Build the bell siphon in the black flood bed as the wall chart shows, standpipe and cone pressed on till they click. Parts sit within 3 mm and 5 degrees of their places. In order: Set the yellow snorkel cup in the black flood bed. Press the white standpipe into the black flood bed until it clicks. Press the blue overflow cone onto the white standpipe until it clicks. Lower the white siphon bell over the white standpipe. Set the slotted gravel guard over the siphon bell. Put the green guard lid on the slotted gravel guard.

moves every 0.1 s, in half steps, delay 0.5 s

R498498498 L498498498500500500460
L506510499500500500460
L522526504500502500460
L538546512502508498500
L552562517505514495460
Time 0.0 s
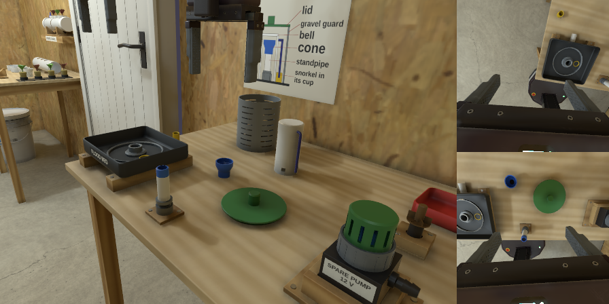C522 R497519371500600500576500435110e501431298 L422504440500600500576500435110e353423411

L558570518507520493460
L560570518507522493472e551552520
L560570518506524491500e548564524
L560572518506524491500e549570520
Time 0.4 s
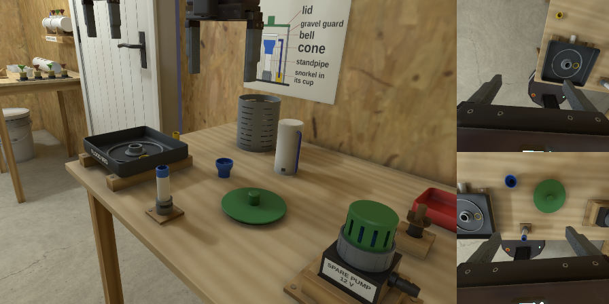C522 R497518371500600500576500435110e501431298 L425508441500600500575500434098e355424412

L560572518508522491500e551566512
L560572518506522491500
L560572518506524491500
L558574516506524491500
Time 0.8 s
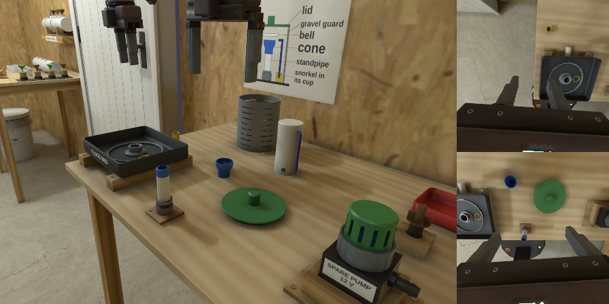C522 R497519371500600500576500435110e501431298 L438524446505600504564500423048e366432416

L547578511504522491500e542568496
L533582509504520491500
L517574507504514493500
L507554504
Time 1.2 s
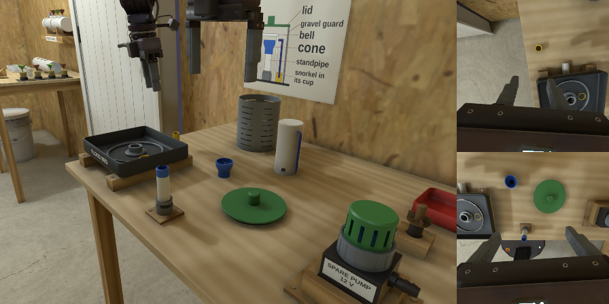C522 R497519371500600500576500435110e501431298 L452541450511599506550500413048e376446419

L502530500502502498500
L498510498
hold
hold
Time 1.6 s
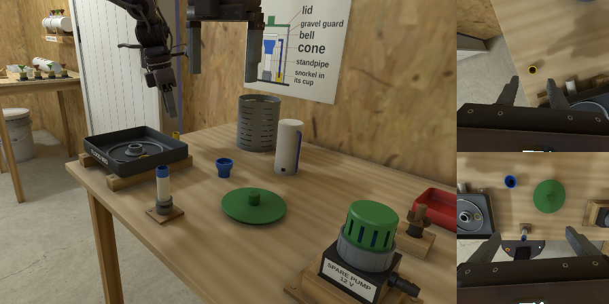C522 R497519371500600500576500435110e501431298 L462559453518598507535500406048e385459418

hold
hold
L496498497
L495496497
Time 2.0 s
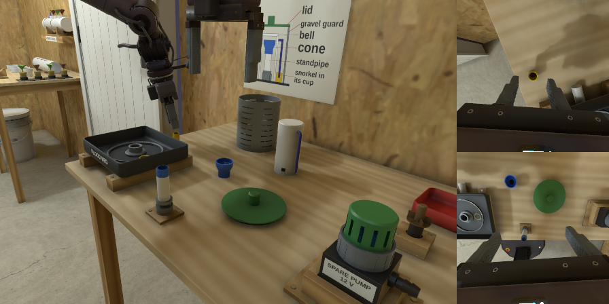C522 R497519371500600500576500435110e501431298 L462565454519598507534500406048e387465417

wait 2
L498500498500500500486
L500514498
L504528499
L504536499
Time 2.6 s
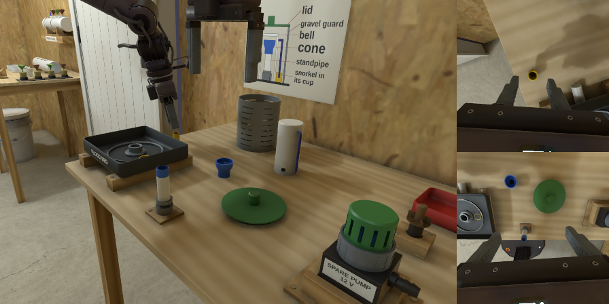C522 R497519371500600500576500435110e501431298 L462565453519598507534500406048e386464418

L504534501
L502524500
L500512498500500500466
L498504500
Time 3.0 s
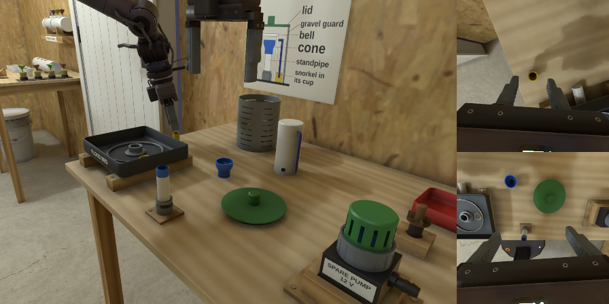C522 R497519371500600500576500435110e501431298 L462566453519598507534500406048e387465417

L498502500
hold
hold
L496478497
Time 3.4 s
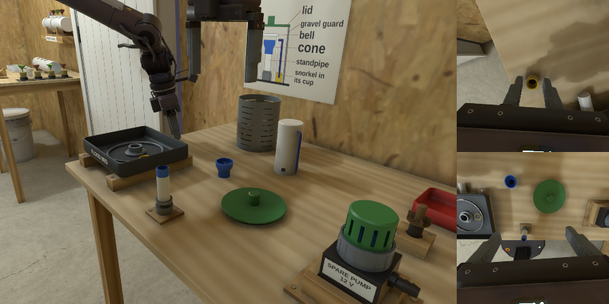C522 R497519371500600500576500435110e501431298 L464574454519598507534500406027e390471415

L495452493500504500500
L493424482500512500500
L490412467500520500500
L487422444500524500500
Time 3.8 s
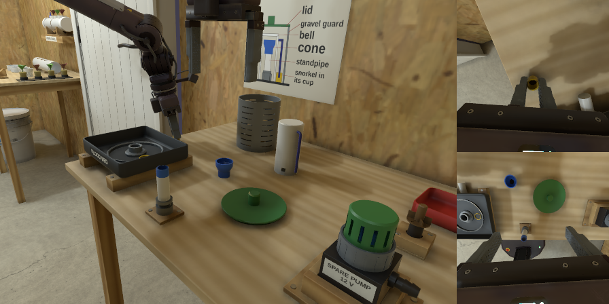C522 R497519371500600500576500435110e501431298 L464574454519598507534500406019e391472415

L483444421498526500500
L480472408498528500500
L479496400500528500500
L480512398500526502500
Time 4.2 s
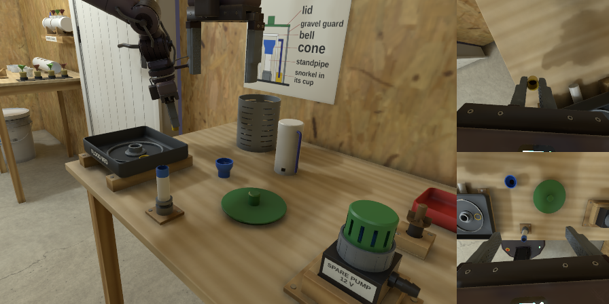C522 R497519371500600500576500435110e501431298 L464562452520598506528501404019e387465417

L481516400500526502500e496498501
L479518400500526500500e502498498
L481518404498524500500
L483514425498516500500
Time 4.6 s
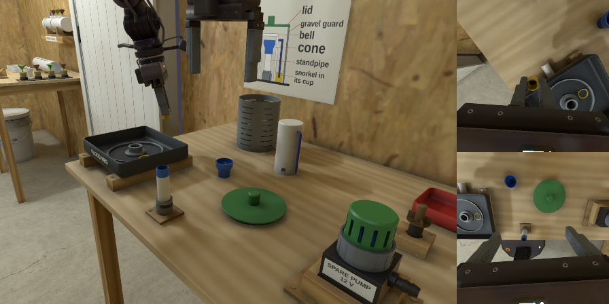C522 R497519371500600500576500435110e501431298 L460552434521598502507500400019e378455420

L488510449
L493504472500502500500
hold
hold
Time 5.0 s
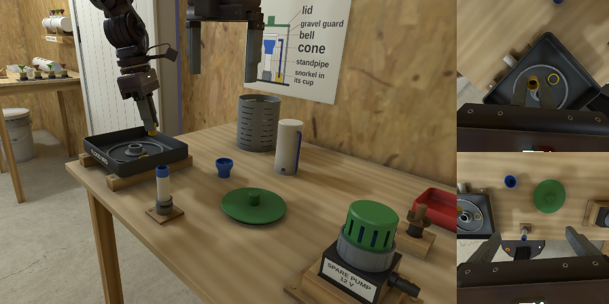C522 R497519371500600500576500435110e501431298 L456556412521598498487501401019e375454421

hold
hold
L498514500500500502500
L496530499
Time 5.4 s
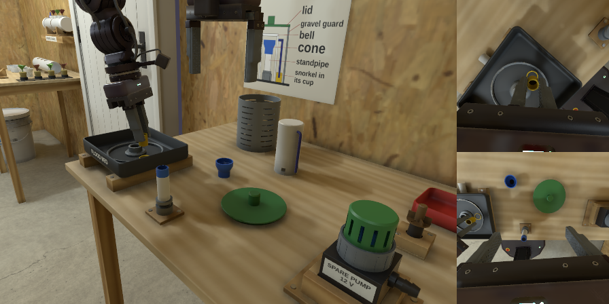C522 R497519371500600500576500435110e501431298 L454558402520598496482500402019e376455421

L496530497502500502500
L498520500
L498516500
L498514500
hold
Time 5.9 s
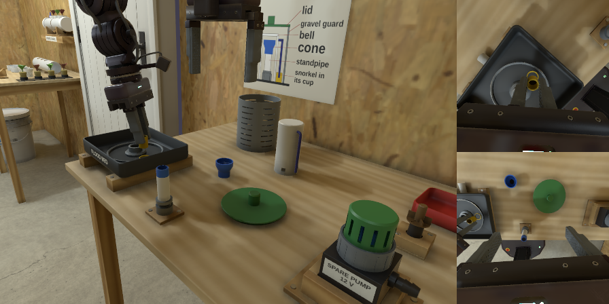C522 R497519371500600500576500435110e501431298 L454560402519598496482500402019e376456421

hold
hold
L496500499500500500515
hold
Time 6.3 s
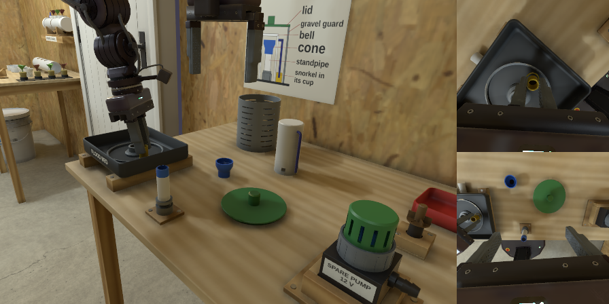C522 R497519371500600500576500435110e501431298 L454565402519598497482500402019e378459421

hold
hold
hold
hold
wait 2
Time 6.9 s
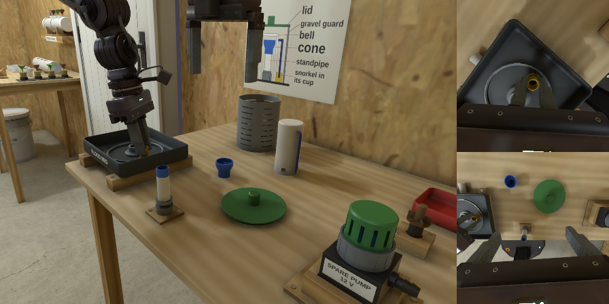C522 R497519371500600500576500435110e501431298 L454566402519598497482500402021e378460421

hold
R484518491500494500460 L496476499e500482498
R467540483500486500460 L489452502
R458552477500476500460 L479436512500500502500
R454558476500468500500 L470430527
R452560476500464500460 L456436544501500504500
R450560476500464500465e504518513 L443448558502500509500e455466501
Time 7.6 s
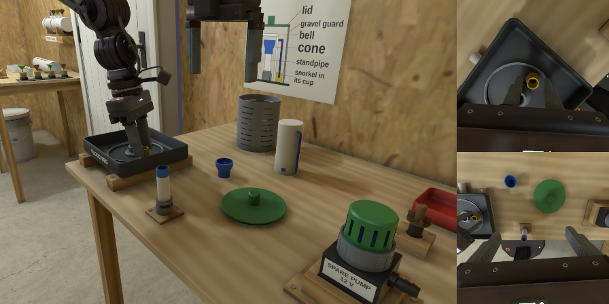C522 R497519371500600500577500436110e501431298 L454566402519598497482500402034e378460421

R450560476500464500500e503518517 L438454565502500511500e455468499
R454560476500466500500e502522519 L438456565502500511500e457474501
R460552478502474500500e502520519 L438456565502500511500e460476498
R467540481502484500500 L438456563502500511500e462476494
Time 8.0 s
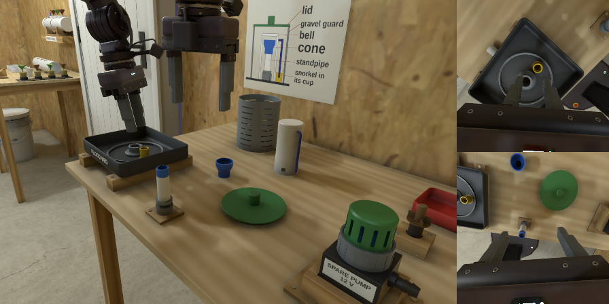C522 R487532366500600500588500453076e504435298 L449551407518598497482500402034e372452422

R482520490 L438454563502500511500e467478493
L440454563502500509500e471478492
L440456563502500509500
L443458560502500509500
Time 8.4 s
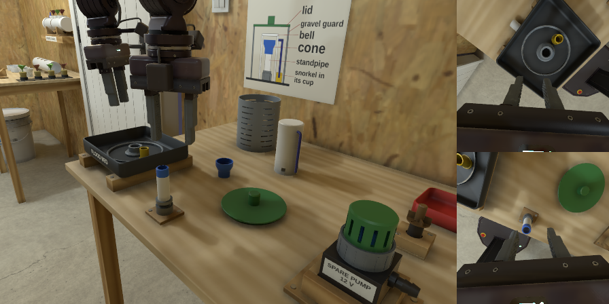C522 R477545361500600500597500478048e504439301 L435541421510599498482500402034e360445422

L456466546501500506500
L470476529
L483488513
L493496503
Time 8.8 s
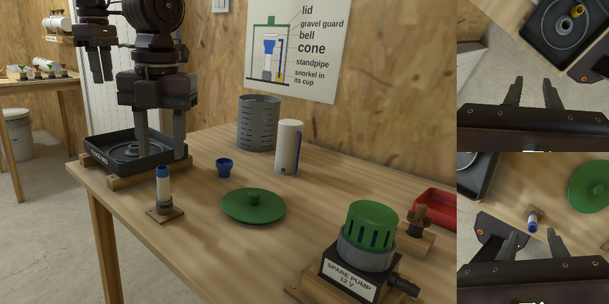C522 R474549359500600500598500482048e505441303 L422531436504600500482500402034e350440420

L500498498
hold
hold
hold
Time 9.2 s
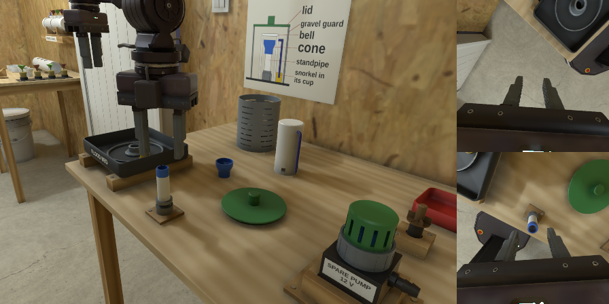C522 R474549360500600500598500482048e505441303 L413525445500600500482500402034e345438419

R499498496 L501498496
hold
L501498496
hold
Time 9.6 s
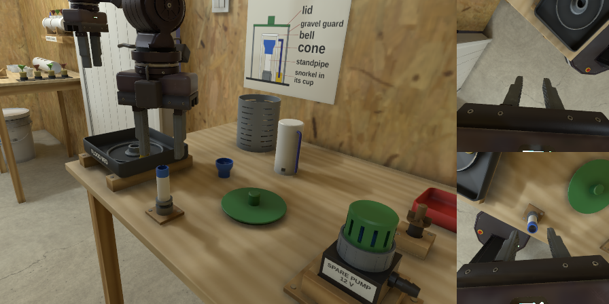C522 R474549359500600500598500482048e505441303 L413525446500600500482500402034e345437419

hold
R498518498500500500488
R498538498
R498554498
R498560498e509556518
R500558498500500500500
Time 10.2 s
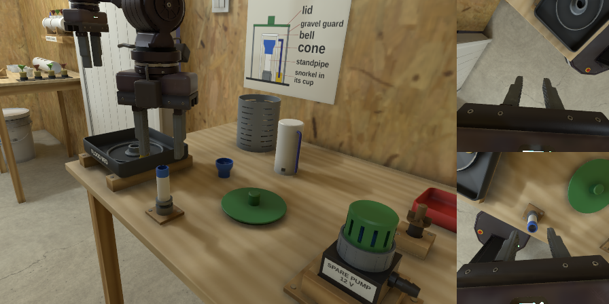C522 R474549359500600500598500482048e505441303 L413525445500600500482500402034e345437419

R500552498
R498536498
R498518498500500500464e504524501
R500508498e505522497
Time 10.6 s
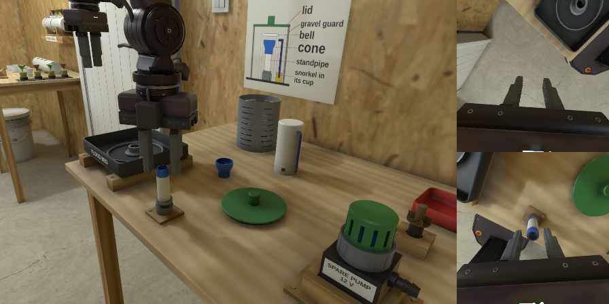C522 R474558359500600500598500482036e505446306 L413525445500600500482500402034e345437419

Re505518495
hold
hold
R498500498
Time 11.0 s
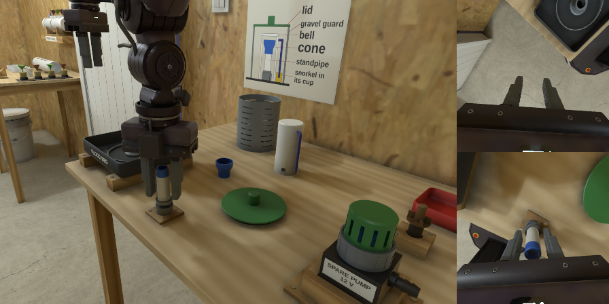C522 R474568359500600500598500482036e506455308 L413525445500600500482500402034e345437419

hold
hold
hold
R498478498
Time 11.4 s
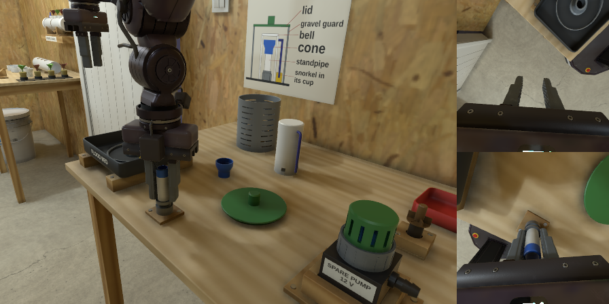C522 R474569359500600500598500482020e507459307 L413525445500600500482500402034e345437419

R498454500
R494432511
R485422524
R474438548e476468538
R463462570e462480566
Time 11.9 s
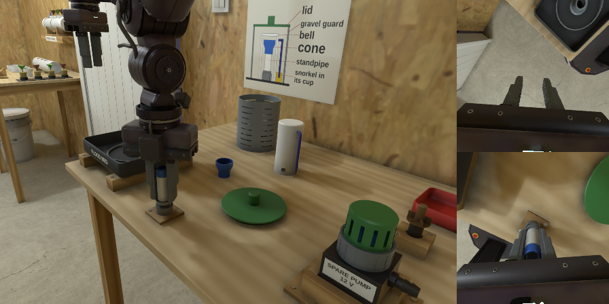C522 R474569359500600499598500482020e507459307 L413525445500600500482500402034e345437419

R457480583e456496577
R455492583e452504576
R455496583
R457494581
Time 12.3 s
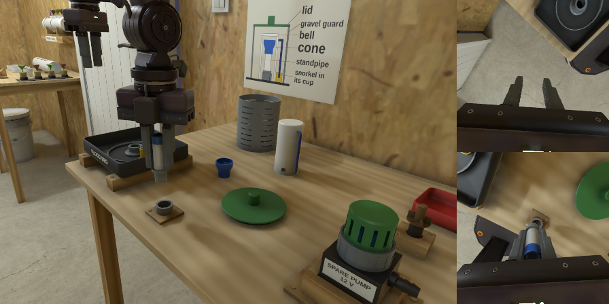C522 R472556362500600500598500482020e507452306 L413525445500600500482500402034e345437419

R457494581
R457496581
R457502579
R461508572e419516555
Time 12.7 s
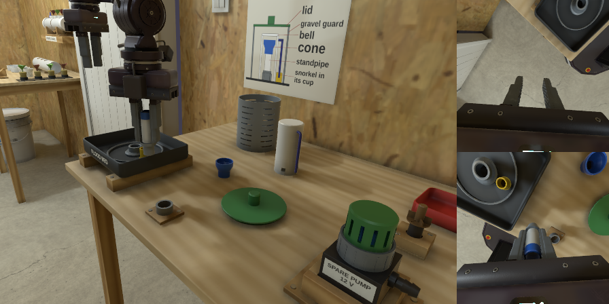C522 R462550382500600499598500482020e497450322 L413525446500600500482500402034e345437419

R476520546e441518537
R490528518
R500522502
hold
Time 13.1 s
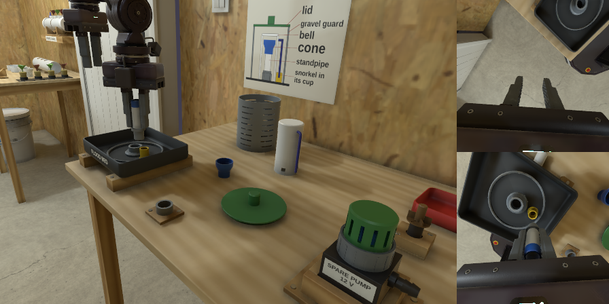C522 R453550398500600499598500482020e483453336 L413525445500600500482500402034e345437419

hold
hold
hold
hold
